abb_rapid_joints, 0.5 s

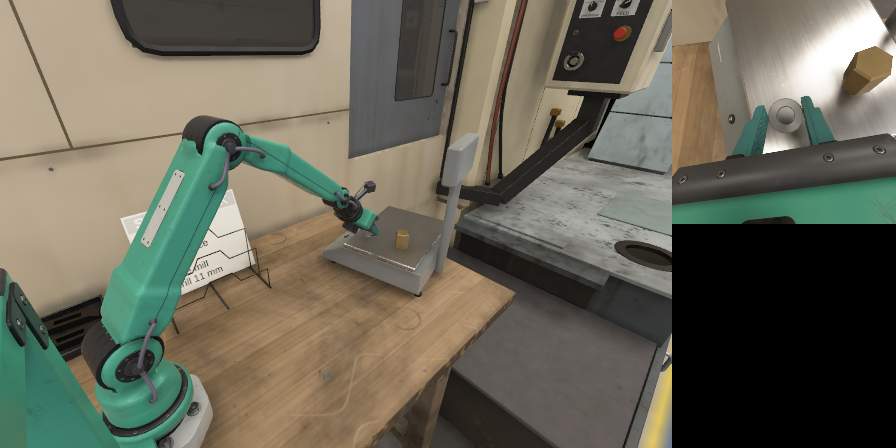R joints -9 33 95 8 0, 638 106 146, 69 11 -72, 16 -99 0, 40. Camera 39 -451 613, 56 67 -49, 76 -65 0
MoveAbsJ [-9.4,32.7,95.3,7.8,0.0], vmax, fine, tool0;
g_MoveTo 40.3;

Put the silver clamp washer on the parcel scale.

MoveAbsJ [-9.9,35.9,92.5,6.8,0.0], vmax, fine, tool0;
g_MoveTo 30.5;
